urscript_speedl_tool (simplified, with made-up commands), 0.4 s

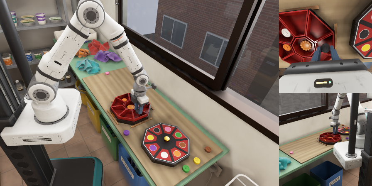R 36 699 755, 0 100 0, 54 0 -84, 31. Base. Camera 1601, 4 61 79, 100 -6 0

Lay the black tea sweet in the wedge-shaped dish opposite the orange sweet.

speedl(in_tool([0.000, 0.000, 0.063, 0.00, 0.00, 0.00]), a=5)
rq_move(185)
set_base([0.000, 0.000, 0.000])
